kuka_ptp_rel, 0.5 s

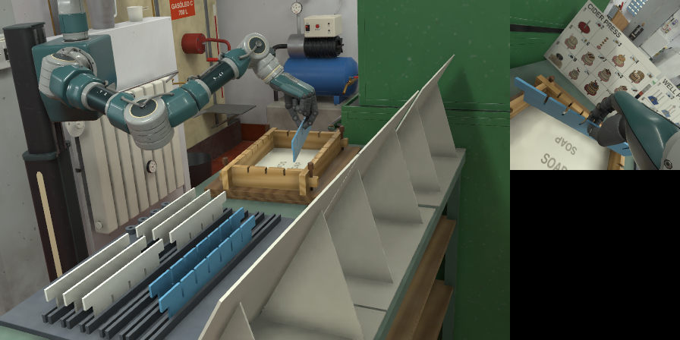R joints 71 36 -55 90 42 -86 49, 675 -160 143, 6 0 -100, 98 -16 6, 0, tips 15 39 124, 24 53 126, 6 53 125, -10 43 56, -22 42 51. Torso joints 657. Base. Camera 719 -1637 551, -11 94 -34, 99 9 -7

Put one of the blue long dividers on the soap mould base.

PTP_REL {A1 -3.91, A2 0.63, A3 -0.76, A4 1.22, A5 -3.63, A6 3.56, A7 2.27}
GRIP(0.3)
